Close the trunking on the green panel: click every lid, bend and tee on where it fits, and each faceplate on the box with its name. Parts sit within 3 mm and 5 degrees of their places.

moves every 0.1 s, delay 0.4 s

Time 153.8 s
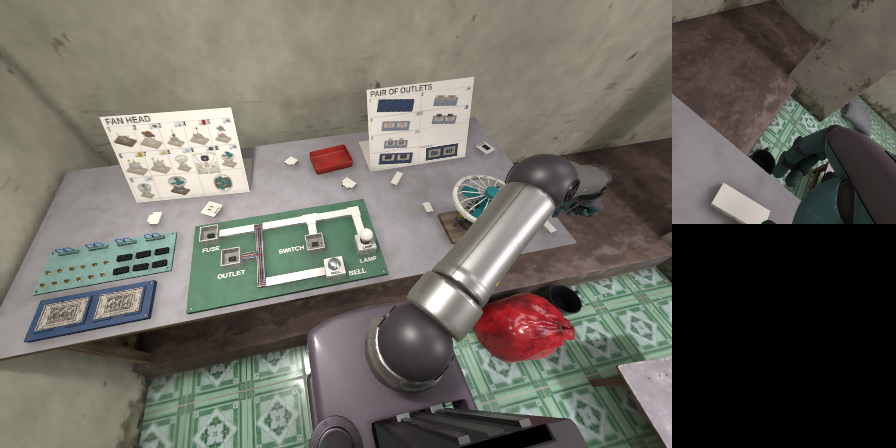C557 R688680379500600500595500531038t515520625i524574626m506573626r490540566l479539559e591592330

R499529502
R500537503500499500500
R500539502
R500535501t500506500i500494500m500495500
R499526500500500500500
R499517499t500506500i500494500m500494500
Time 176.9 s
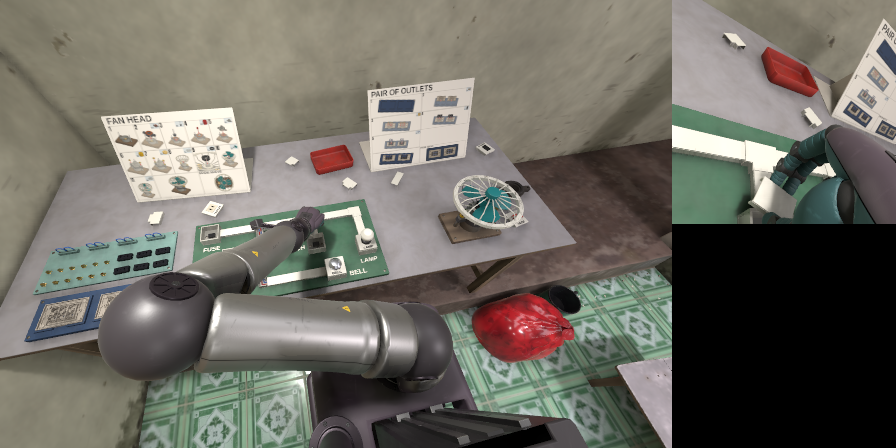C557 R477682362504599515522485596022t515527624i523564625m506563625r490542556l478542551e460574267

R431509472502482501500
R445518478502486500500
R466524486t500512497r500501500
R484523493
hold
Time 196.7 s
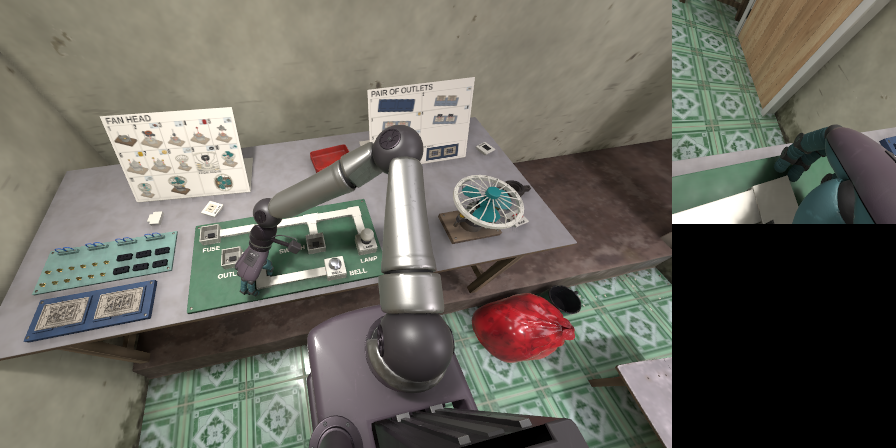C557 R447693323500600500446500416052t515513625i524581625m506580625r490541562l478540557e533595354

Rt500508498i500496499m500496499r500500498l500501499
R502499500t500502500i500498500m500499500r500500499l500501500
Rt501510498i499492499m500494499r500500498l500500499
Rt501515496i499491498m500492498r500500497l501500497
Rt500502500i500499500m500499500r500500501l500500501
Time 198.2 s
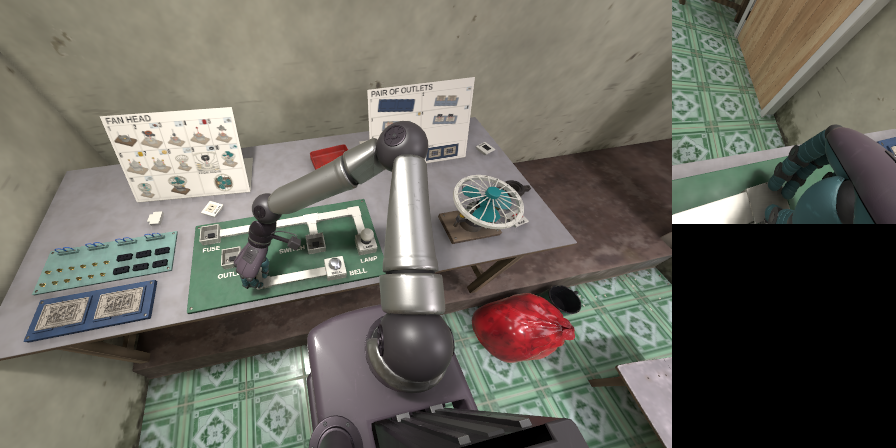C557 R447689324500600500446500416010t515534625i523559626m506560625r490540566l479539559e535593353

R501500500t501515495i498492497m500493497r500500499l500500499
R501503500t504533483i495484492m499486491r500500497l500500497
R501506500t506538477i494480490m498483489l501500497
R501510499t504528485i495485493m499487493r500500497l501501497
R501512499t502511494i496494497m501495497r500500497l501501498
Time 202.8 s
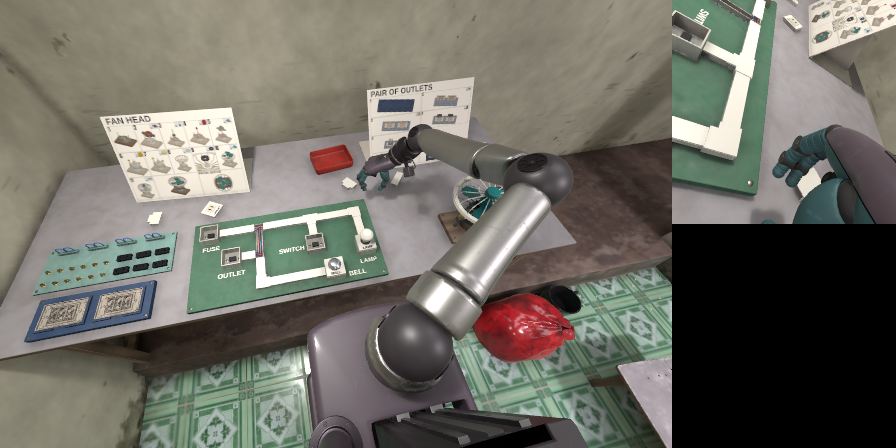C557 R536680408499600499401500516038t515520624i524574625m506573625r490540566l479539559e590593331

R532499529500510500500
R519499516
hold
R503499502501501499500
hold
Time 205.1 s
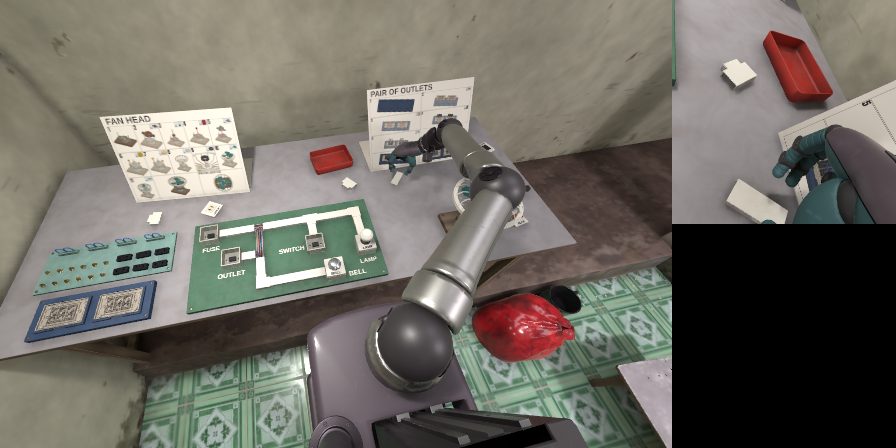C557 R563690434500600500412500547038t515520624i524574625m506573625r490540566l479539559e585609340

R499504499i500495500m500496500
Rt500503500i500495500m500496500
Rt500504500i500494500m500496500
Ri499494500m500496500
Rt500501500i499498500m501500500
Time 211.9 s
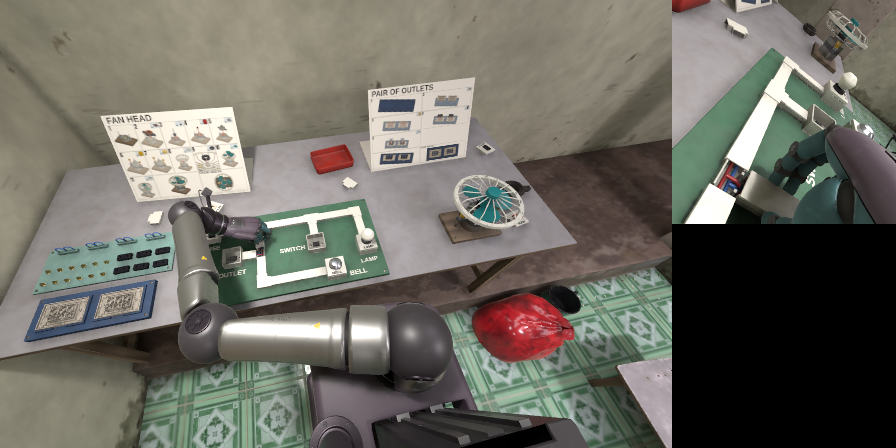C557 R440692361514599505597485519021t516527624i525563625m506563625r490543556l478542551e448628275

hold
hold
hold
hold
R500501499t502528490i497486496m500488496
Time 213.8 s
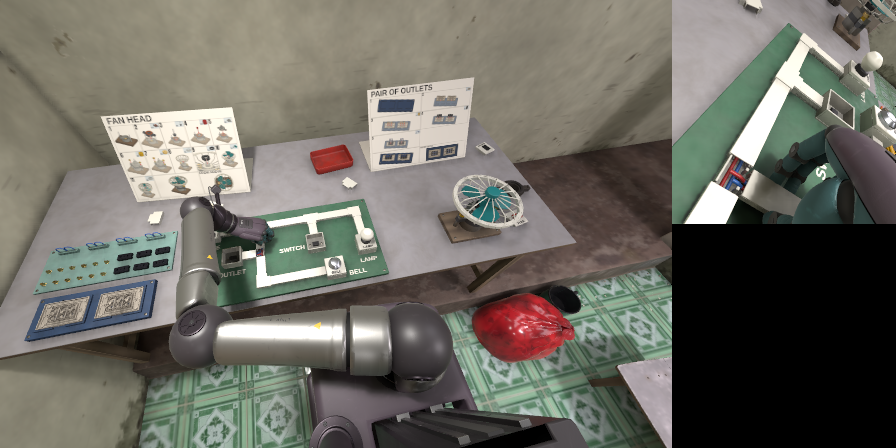C557 R439694362499600502598500519019t515528624i524562625m506563624r490543556l478541551e447624273

hold
R501498500t503530489i497484495m499486494
Rt500501500i500499500m500499500
R501499499t500498500i500502500m500502500
R501499499t500496500i500504500m500504500
Rt500492499i500510499m500510499r500499502l500499501
R501497499t500491500i500511499m500511500r500497503l501498505
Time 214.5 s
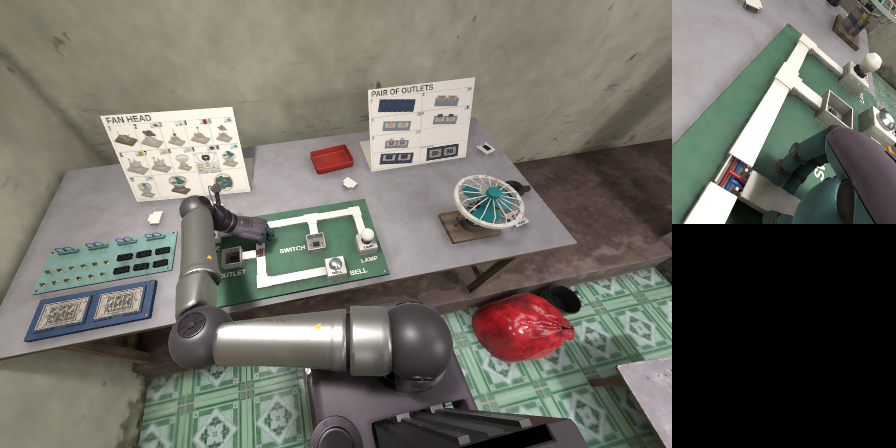C557 R440693361499600501598500519020t515528624i524563626m506563625r490543556l478541551e448624272

R502489500t500496500i500507499m501506500r500498506l500499504
R504481502t500497500i500505500m500504500r500499504l500499503
R517474511500499500500t500488500i500513500m500513500l500499504
R532472522500498500500r500500502l501499504e500488508
R548477535500497500500r500500502l501500504e501490515
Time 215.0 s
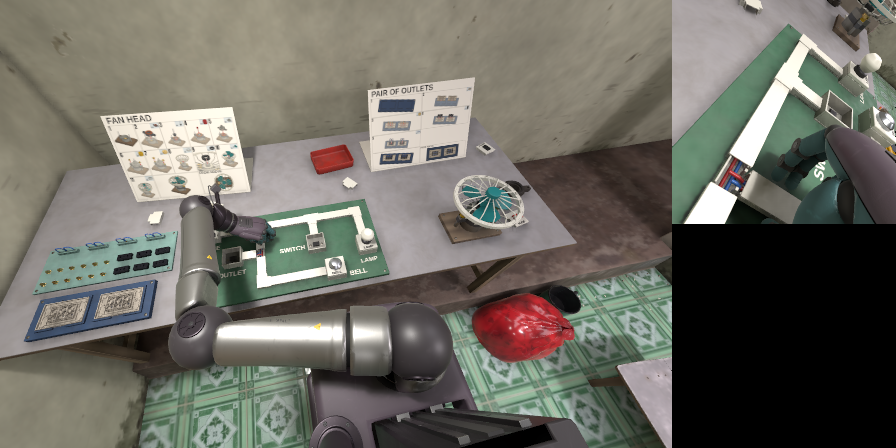C557 R440693361499600502598500519038t515519624i524572625m506573625r490542558l478540552e447624272

R558485543500496500500r500500502l501500502e501495524
R564492547500496500500r500500502e503497531
R567495548500495500500r500500502
R567497548500495500500r500500502
R567497548500494500500e508499540
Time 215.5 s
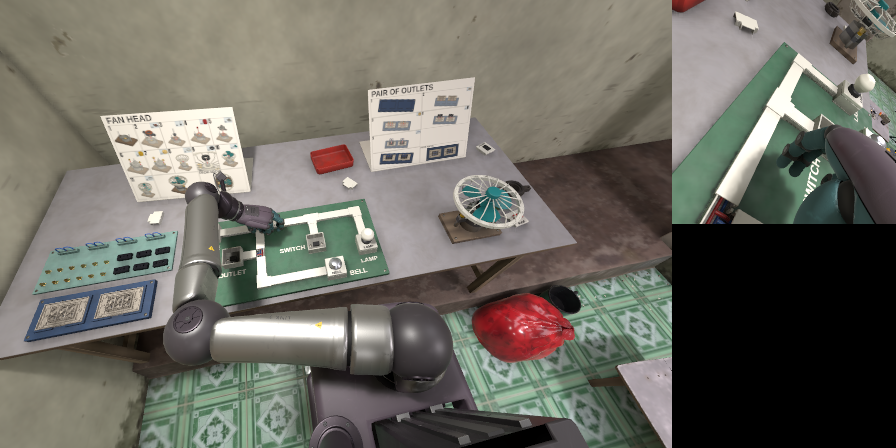C557 R447684367499600501598501521065t515507624i524587625m506587625r490540563l479539559e447619274

R568498548500494499500
R568497548501494499500
R568497548501494499500
R567497548501494500500e521498552
R567498548500494500500
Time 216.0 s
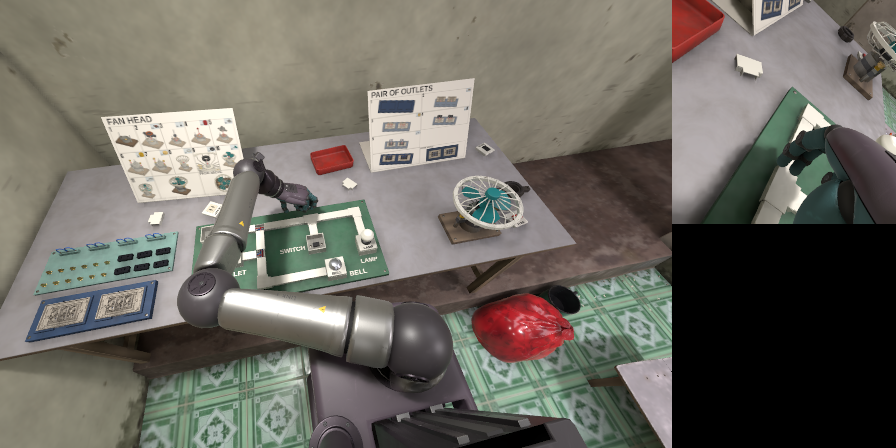C557 R473683387499600500596501527067t515505624i524587625m506588625r490540566l479539560e449618289

R567498548500494500500
R567497548501494500500
R567497548501494500500e537499552
R564497546501494500500
R560498543501495500500
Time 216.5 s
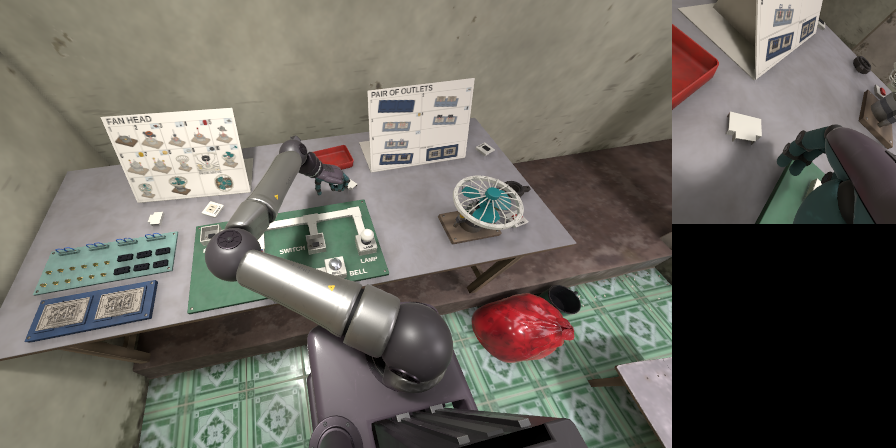C557 R500682407499600500594501535067t515505624i524587625m506588625r490540566l479539560e456616309

R549498534501496500500
R536498525501497500500
R521498514
R511499507
hold
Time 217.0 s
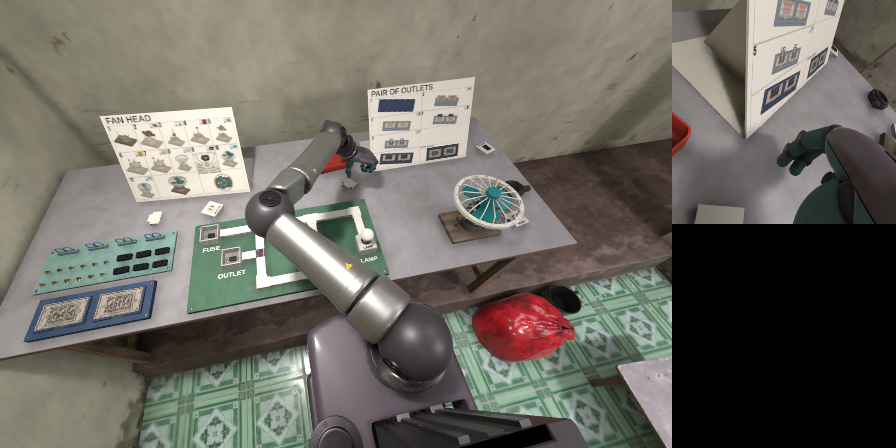C557 R526681426500600500590501543067t515505624i524587625m506588625r490540566l479539560e471614330

hold
R501499499500500500500
hold
B500497500
B500491500
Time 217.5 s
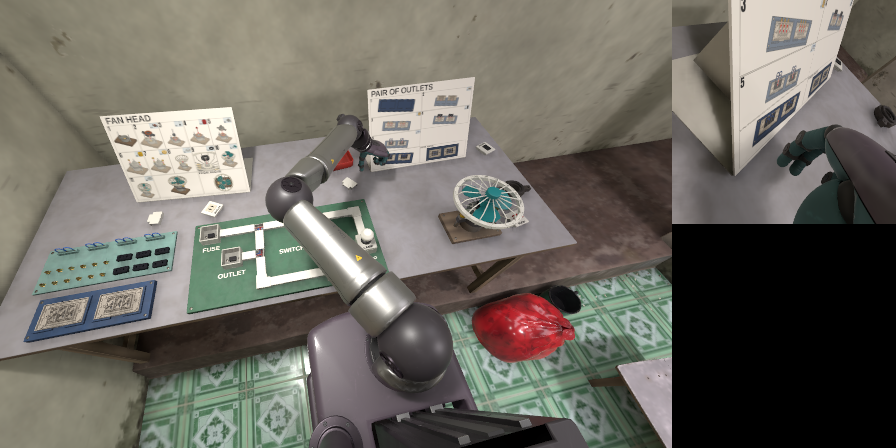C557 R535681433500600500589500545067t515506624i524587625m506588625r490540566l479539560e478614337

B500481500
B500471500
B500462501
B501454501
B501447501
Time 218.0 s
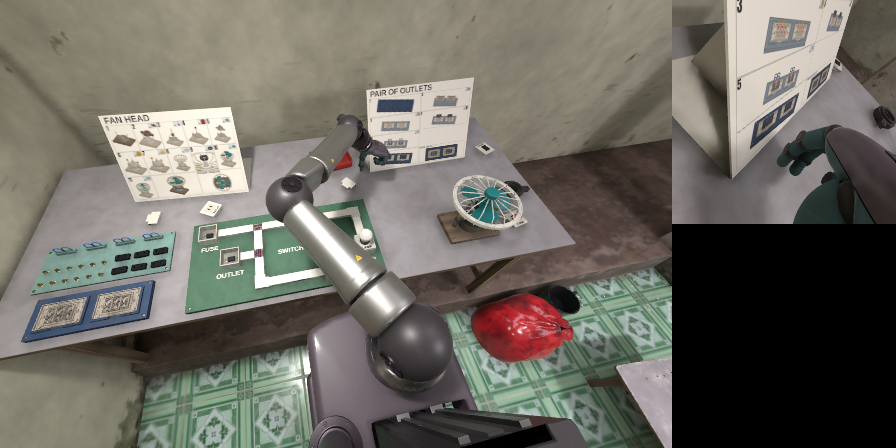C557 R536680433500600500589500545067t515506624i524587625m506588625r490540566l479539560e478614337

B500441500
B500437500
B501434501
B501433501
B500432501
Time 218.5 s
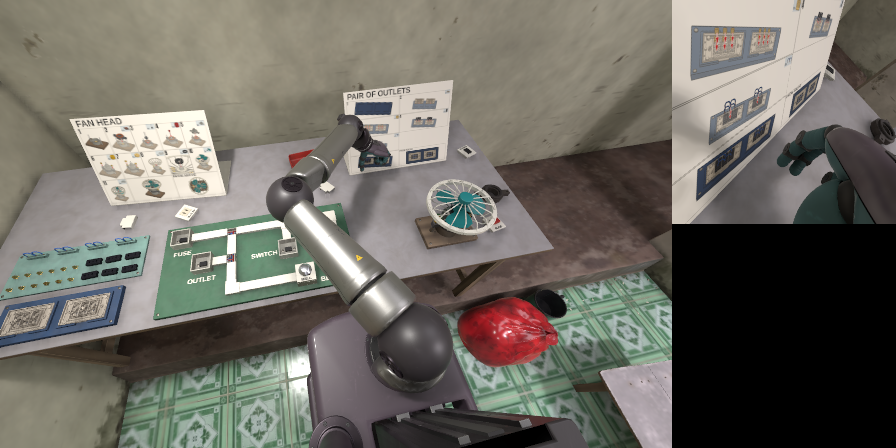C557 R536680433500600500589500545067t515506624i524587625m506588625r490540566l479539560e476614336

B500433501
B501436501
B501440500
B500446500
B500452501
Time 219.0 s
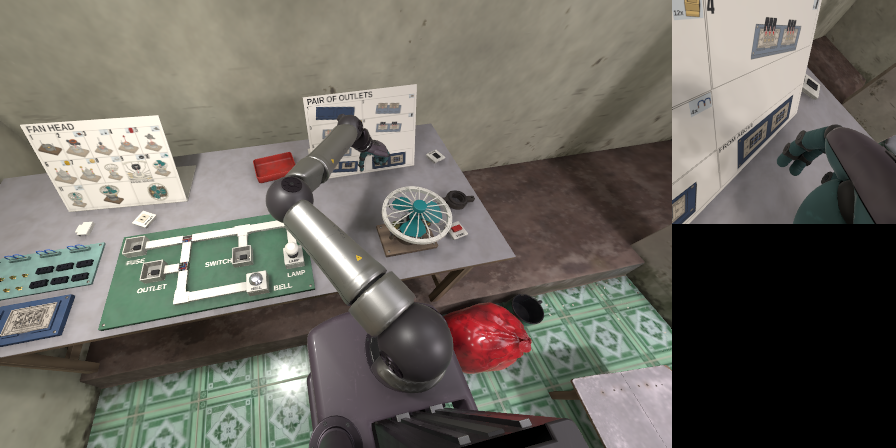C557 R535681433500600500589500545067t515506624i524587625m506588625r490540566l479539560e478614337

B500460501
B500468500
B500477500
B501487500
hold
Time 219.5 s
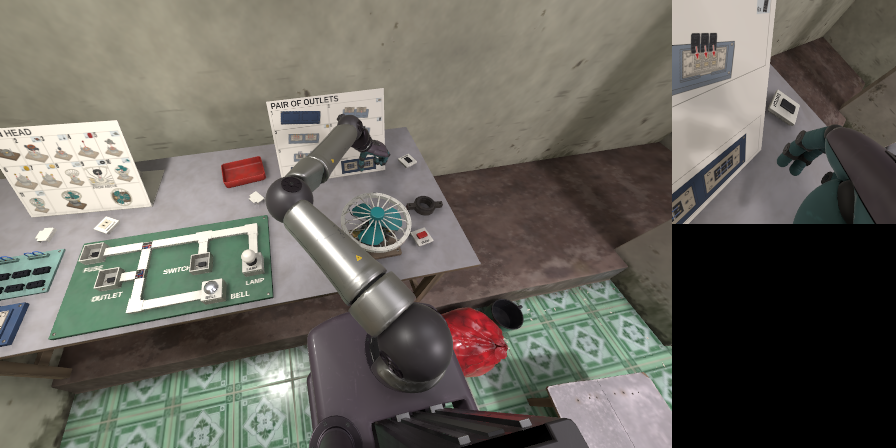C557 R535680433499600500589500545067t515506624i524587625m506588625r490540566l479539560e476614336

hold
hold
hold
hold
hold
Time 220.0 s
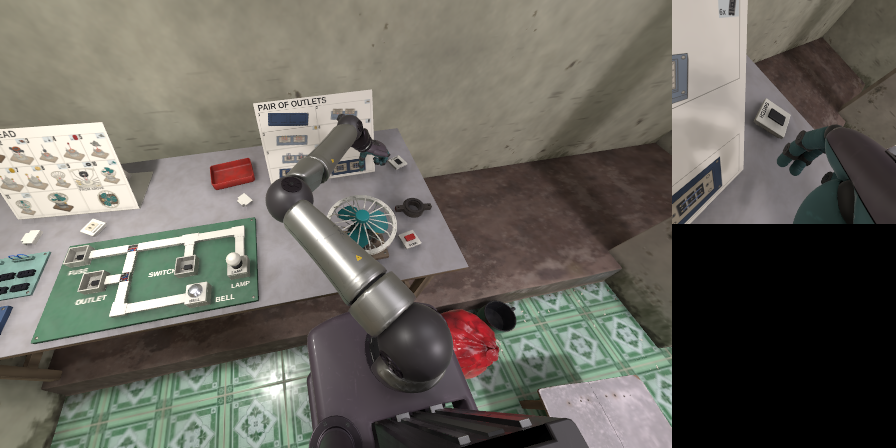C557 R535681433499600500589500545067t515506624i524587625m506588625r490540566l479539560e478614337

hold
R510499505
R521499512500499500500
R540499525500497500500
R555499535500496500500
R566498542500495500500e568507539
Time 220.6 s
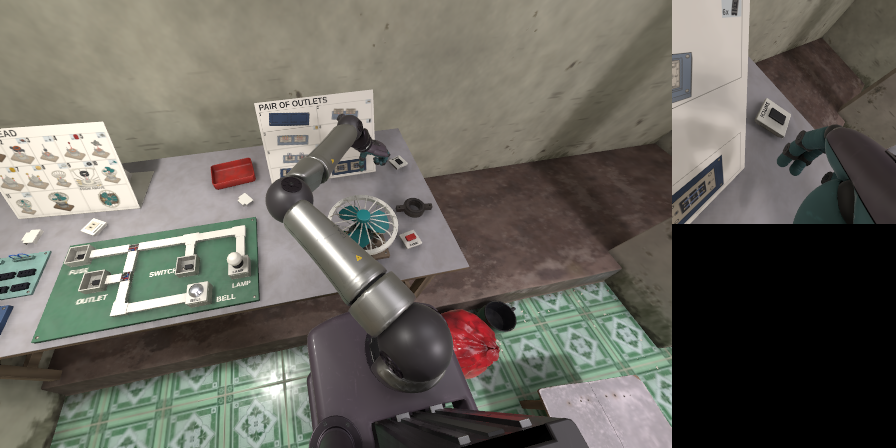C557 R535680433500600500589500545067t515506624i524587625m506588625r490540566l479539560e478614337

R569498543500495500500e576511536
R559498536e570511527
R545499526501497500500e556510519
R526499515e534509510
Re517506505
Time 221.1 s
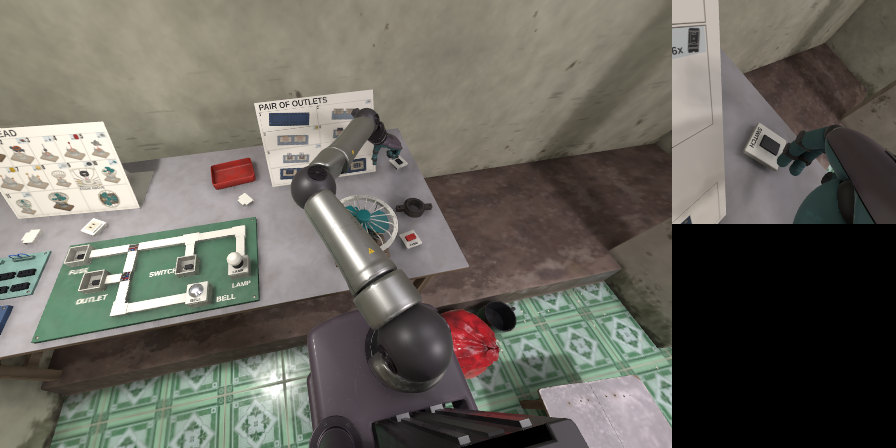C557 R550680444500600500587500549067t515505624i524587625m506588625r490540566l479539560e493614347

hold
hold
hold
R500506501t500499500i500502500m500502500
R499515502
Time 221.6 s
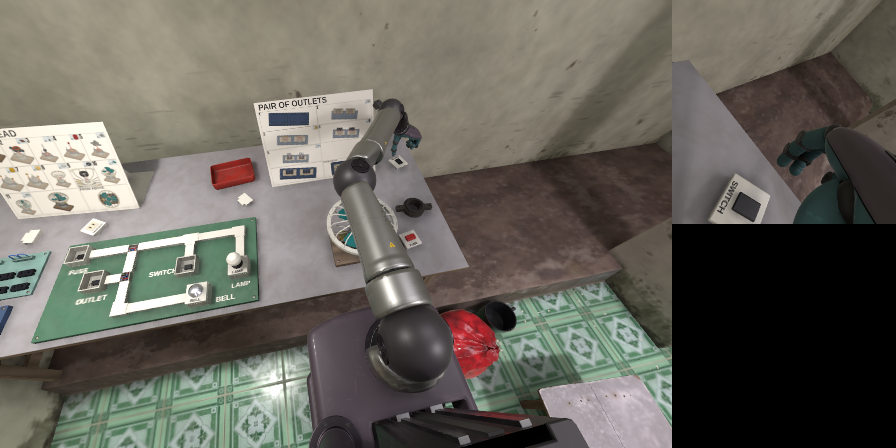C557 R567680454500600500585500552067t515506624i524587625m506588625r490540566l479539560e513618355

R498527503
R498534503
R499535501
R500532500t500506500i500494500m500495500
R500524499
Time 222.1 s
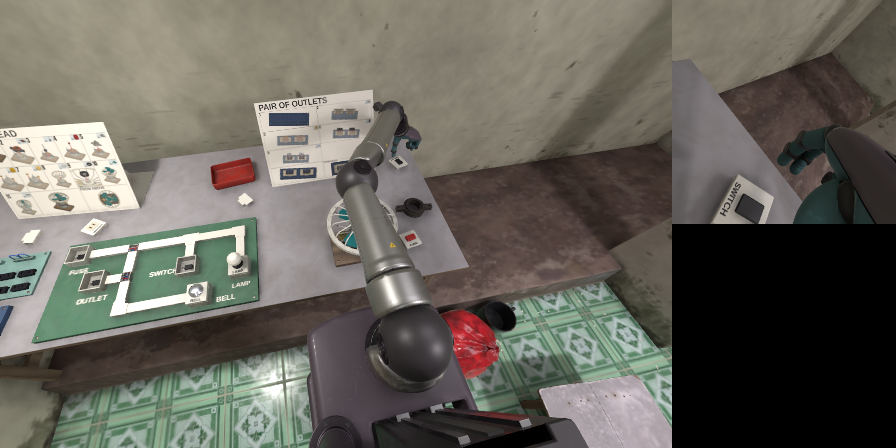C557 R567683455500600500585500552069t515505624i524589625m506589625r490540566l479539560e514620355

R500516499i500494500m500495500
R501509499t500505500i500494500m500495500
Rt500504500i500495500m500495500
Rt500499500i500499500m500495500
R500500498t501500500m501500500
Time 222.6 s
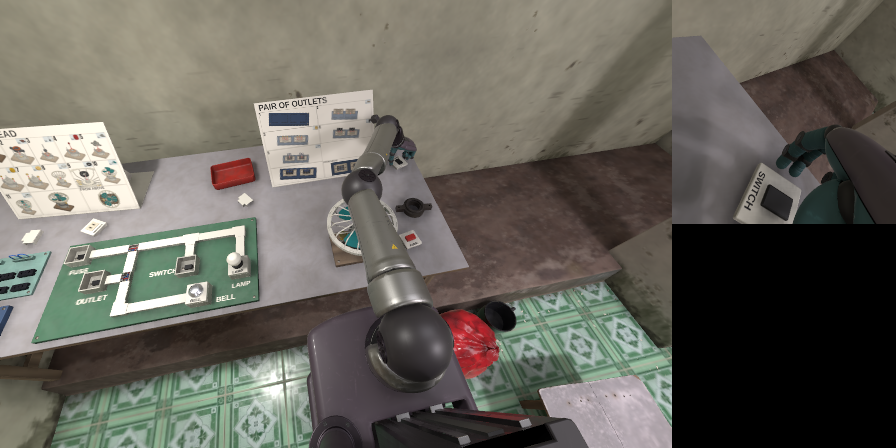C557 R566696456500600500585500552060t515510624i524584625m506585625r490540566l479539560e518627355

Rt501509500i499496500m500497500r500500499l500501499
Rt501519498i499491499m500494498r500500497l500500498
Rt501523497i499489499m499490498l501500497
Ri499489499r500500497l501500497
Rt501522497i499487499m500489498r500500497
Rr500500497l501500498
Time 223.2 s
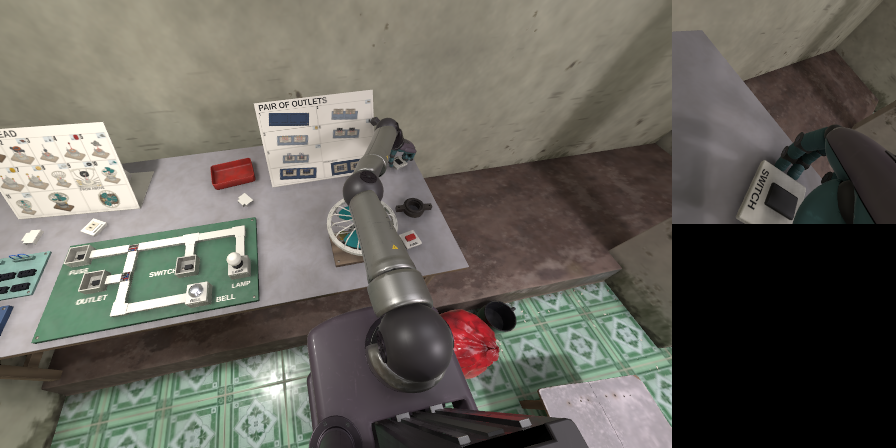C557 R567697456500600500585500552055t515511624i524581625m507582625r490540566l479539559e519628355

R500494499t501520497i499489499m500490498r500500497l500500498
R499483498t501518498i499490499m500492499l500500498
R492469494500497500500t501517498i499491499r500501497l500500498
R480456486500491500500t501516498i500492499m500493499l500501498
R466450477500485499500t501515498e441454483
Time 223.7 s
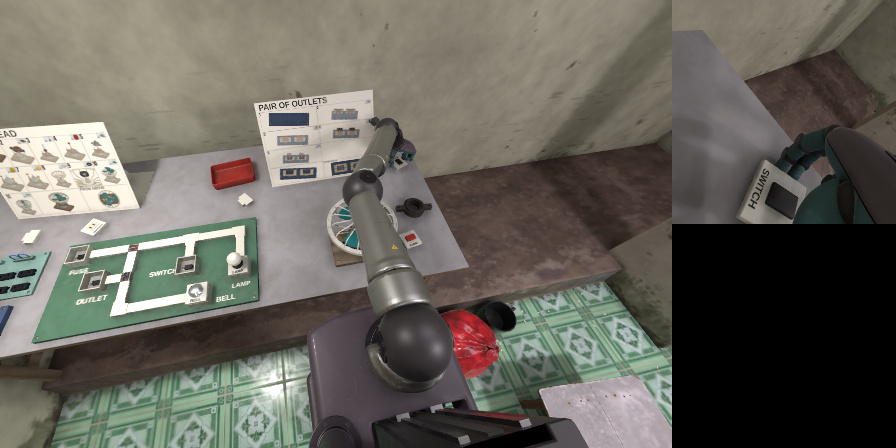C557 R567697456500600500585500552052t515513624i524580625m506580625r490540561l479539555e518628355

R454448469500481499500r499501498l500501499e434448474
R448451463500478498500t501514498m499494499l500501499
R444453461500476498500r499501499
R444455459499475498500i499493500r500502499l500501499
R444455459499474498500t501514499i499493499e465436454
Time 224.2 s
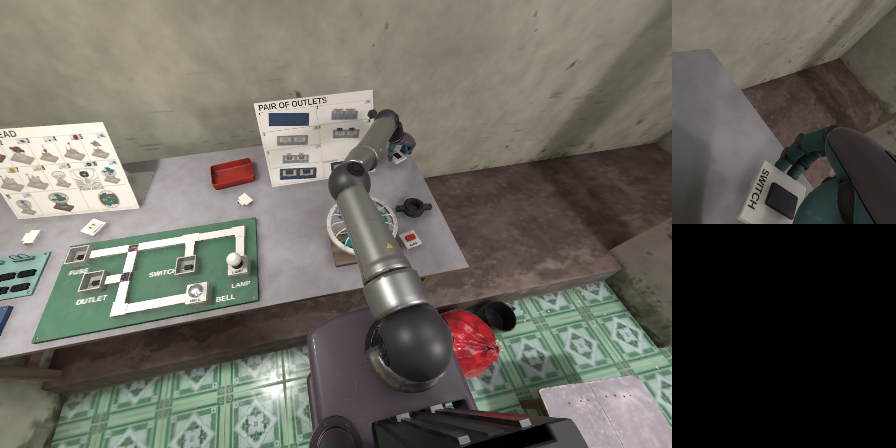C557 R561685453500600501581500559053t515512624i524580625m507581625r490541557l479540552e507618353

R444456459499473498500e474437452
R443457460500473498500
R442460460500472499500
R441464459500472499500
R440469458500471499500
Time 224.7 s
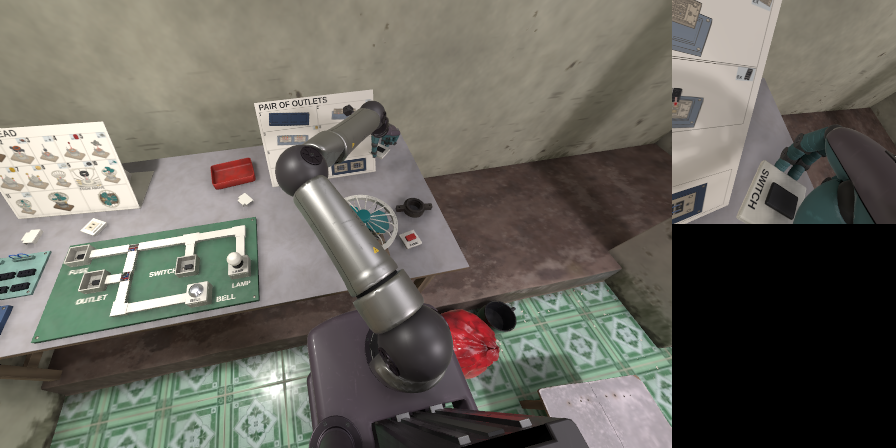C557 R539666438502600501557498582053t515512624i524580626m506581625r490543556l478541551e485592337

R438475457501471498500e509450450
R437482456501470499500e513456453
R436488455501470499500e517461458
R436493455501470499500
R435496455501470499500
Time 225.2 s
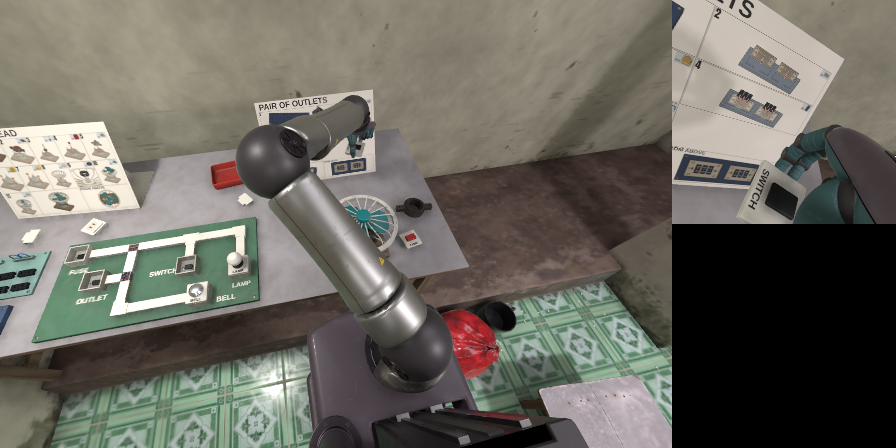C557 R515650422504600503522496598053t515512624i524580625m506581625r490543556l478541551e482567316

R435498455501470499500
R435498455501470500500
R435499455502470500500e523482484
R435499455502470500500e520487488
R436500454502470500500e515490492
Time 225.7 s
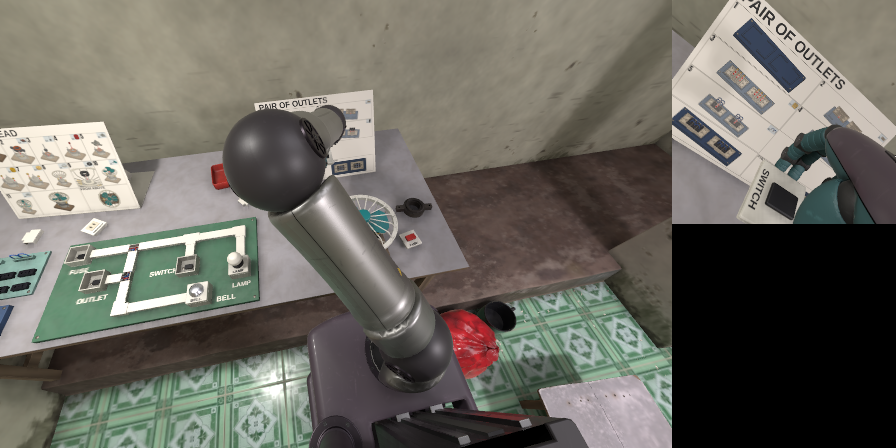C557 R489645405504600507480494598053t515512624i524580625m506581625r490543556l478541551e489551299

R436501455501470500500e512494496
R436505455501470501500e507497502
R436510455501471501500
R437515456502471501500
R438521456502472501500
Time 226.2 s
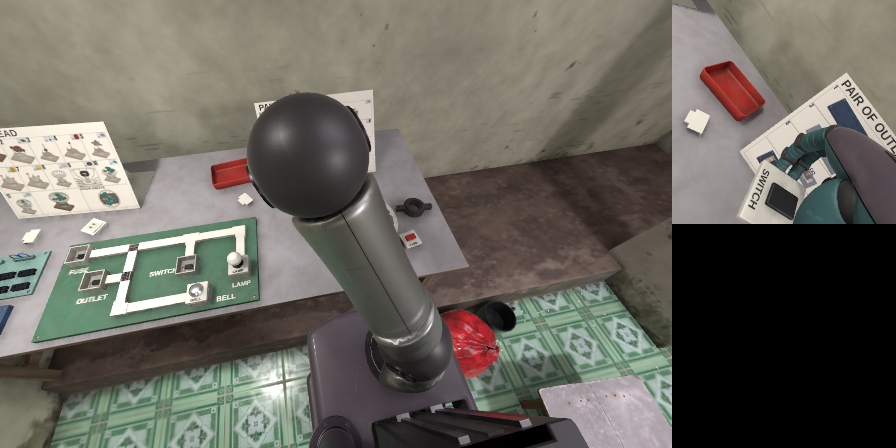C557 R462645387502599510441493581053t515512624i524580625m506581625r490543556l478541551e498543292

R439526457502472501500
R440531458501472501500e481519523
R440533459501472502500e476523523
R441535459501473502500e471527522
R441536459501474502500e469531521
